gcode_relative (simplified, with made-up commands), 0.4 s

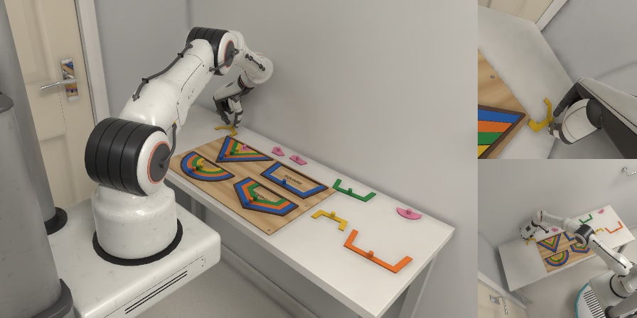R 746 452 32, 27 5 -96, -18 98 0, 6, tips 21 47 177, 22 86 178, 9 62 105, -14 57 94, -30 55 85. Base. Camera -235 -553 690, 62 60 -51, 71 -70 3

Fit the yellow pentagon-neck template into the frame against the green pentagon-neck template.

G91 G1 X0.7 Y0.2 Z-4.1
